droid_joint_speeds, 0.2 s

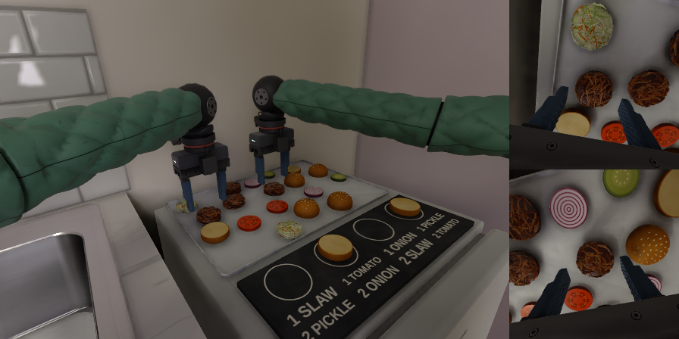R joints 41 14 -40 72 34 -97 21, 890 -114 54, 0 0 -100, 18 -98 0, 68. L joints 48 22 -60 78 50 -91 56, 845 79 54, 0 0 -100, 18 -98 0, 68. Torso joints 914. Base. Camera 304 190 337, 85 -37 -37, -41 -91 -5

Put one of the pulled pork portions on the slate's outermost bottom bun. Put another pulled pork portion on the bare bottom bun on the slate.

[-0.02, -0.01, -0.01, -0.09, -0.02, 0.09, -0.03, 0.39, -0.04, -0.02, -0.01, -0.08, -0.03, 0.07, -0.03, 0.38, 0.000, 0.000, 0.000, 0.00]
